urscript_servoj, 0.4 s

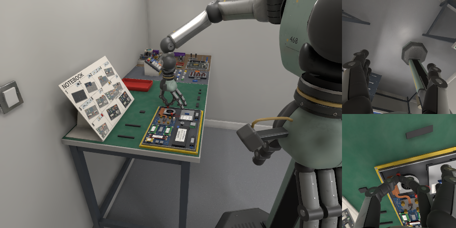R joints 70 70 -100 87 -61 -6 -44, 447 -490 50, 1 0 -100, -87 50 -1, 0, tips 0 -8 144, 23 92 137, 0 5 145, -23 91 138. L joints 150 65 -139 128 -83 22 -126, 394 364 359, 0 0 -100, 1 -100 0, 126, tips 0 76 145, 23 -74 147, 0 -74 147, -23 -74 147. Torso joints 889. Base. Camera 592 545 620, -13 -84 -52, -99 15 0
servoj([1.2244, 1.2217, -1.7436, 1.5260, -1.0616, -0.0979, -0.7599]) # right
rq_move(255) # right
set_thumb([0.000, -0.008, 0.144]) # right
set_index([0.023, 0.092, 0.137]) # right
set_middle([0.000, 0.005, 0.145]) # right
set_ring([-0.023, 0.091, 0.138]) # right
servoj([2.6146, 1.1359, -2.4180, 2.2266, -1.4558, 0.3816, -2.1976]) # left
rq_move(0) # left
set_thumb([0.000, 0.076, 0.145]) # left
set_index([0.023, -0.074, 0.147]) # left
set_middle([0.000, -0.074, 0.147]) # left
set_ring([-0.023, -0.074, 0.147]) # left
set_torso([0.889])
set_base([0.000, 0.000, 0.0000])

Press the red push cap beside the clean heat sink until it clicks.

servoj([1.2455, 1.2482, -1.7267, 1.5685, -1.0990, -0.1049, -0.7464]) # right
rq_move(247) # right
set_thumb([0.000, -0.011, 0.145]) # right
set_index([0.023, 0.103, 0.129]) # right
set_middle([0.000, 0.010, 0.146]) # right
set_ring([-0.023, 0.102, 0.130]) # right
servoj([2.6258, 1.1442, -2.4168, 2.2348, -1.4650, 0.3846, -2.1970]) # left
set_base([0.000, 0.000, 0.0007])
